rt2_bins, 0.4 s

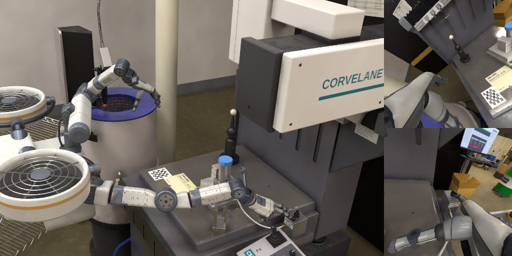R 670 -424 36, 26 27 -93, 79 -61 5, 96, tips 92 -24 86, 27 143 97, 5 153 103, -10 43 56, -22 41 51. L 431 169 302, 0 0 -100, -100 0 0, 96, tips 15 12 123, 21 -106 124, 4 -106 125, -13 -107 122, -28 -104 102. Camera -275 -1460 1118, 45 77 -46, 87 -49 4

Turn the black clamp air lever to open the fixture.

0 137 120 125 125 121 119 0 128 128 128 128 128 128 129 128 127 128 128 128 128 128 128 128 128 128 128 128 128 0 128 128 128 128 128 128 128 128 128 128 128 128 128 128 128
